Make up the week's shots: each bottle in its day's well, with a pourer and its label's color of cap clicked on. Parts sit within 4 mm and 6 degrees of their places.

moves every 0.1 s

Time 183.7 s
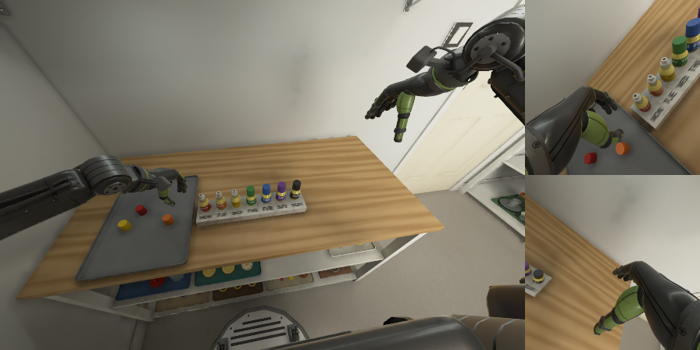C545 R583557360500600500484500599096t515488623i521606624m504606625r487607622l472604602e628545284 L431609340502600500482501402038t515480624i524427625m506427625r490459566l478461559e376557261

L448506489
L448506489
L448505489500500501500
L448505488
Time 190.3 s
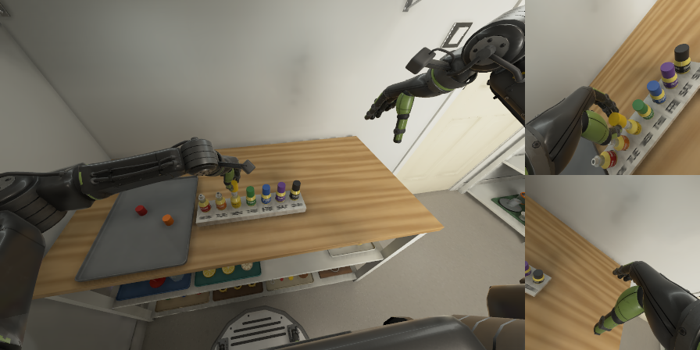C545 R583557360500600500484500599096t515488623i521606624m504606625r487607622l472604602e627545283 L477605352500600500482500402021t515471624i524435625m507436625r490457556l478458551e403558295

hold
hold
hold
L499504499500500499500
L499509498500500498500
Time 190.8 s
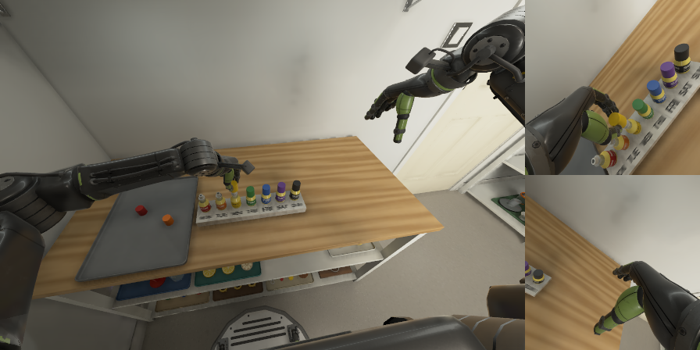C545 R583557360500600500484500599096t515488623i521606624m504606625r487607622l472604602e627545283 L477606352500600500481501402021t515471624i523435625m507436625r490457556l478458551e402558295

L498511498500500498500
L498510498
L499509499
L500509499
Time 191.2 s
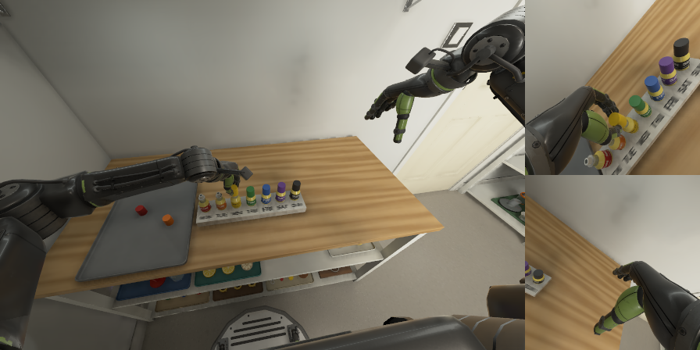C545 R583557360500600500484500599096t515488623i521606624m504606625r487607622l472604602e628545283 L476611351502600500482501402021t515471624i523435625m507436625r490457556l478458551e402561294

L500509499
L499509499
L499509499
L499508498
